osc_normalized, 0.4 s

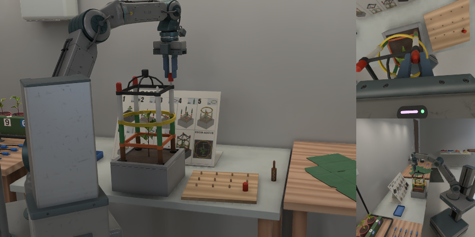R 376 -479 1135, 0 0 -100, -77 -64 0, 18. Base. Camera -1090 135 1367, 89 -39 -24, -40 -91 -3

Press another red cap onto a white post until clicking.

[-0.001, 0.000, -0.168, 0.000, 0.000, 0.000, 0.99, 0.000, 0.000, 0.000]
